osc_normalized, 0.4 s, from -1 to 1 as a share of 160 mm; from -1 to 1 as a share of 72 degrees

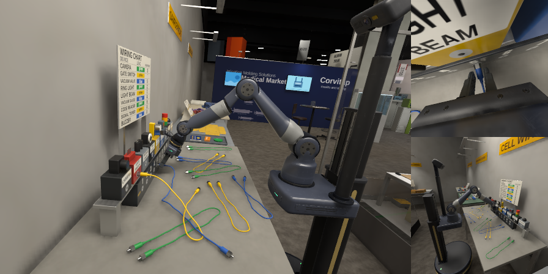R 715 -73 54, 46 -1 -89, -1 -100 1, 21. Base. Camera 529 899 474, -2 -97 -26, -100 0 9

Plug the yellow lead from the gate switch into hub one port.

[-0.046, -0.001, 0.075, 0.000, 0.000, 0.000, 0.55, 0.000, 0.000, 0.000]
